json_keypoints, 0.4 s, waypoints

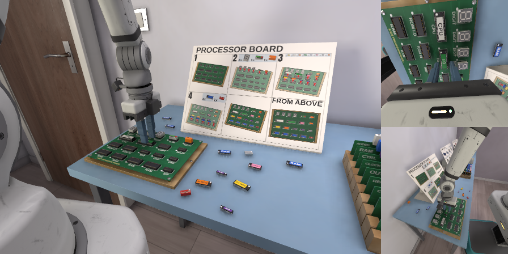R 478 20 44, -1 -1 -100, 97 -26 0, 25. Base. Camera -12 -221 324, 88 20 -44, 19 -98 -6
{"arm": {"points": [478.2, 20.9, 164.3, 455.6, 25.8, 44.3, 499.6, 14.1, 44.2]}, "base": [0.0, 0.0, 0.000]}

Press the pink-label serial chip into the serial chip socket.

{"arm": {"points": [448.9, -125.6, 173.2, 424.6, -119.1, 53.3, 472.1, -133.1, 53.2]}}
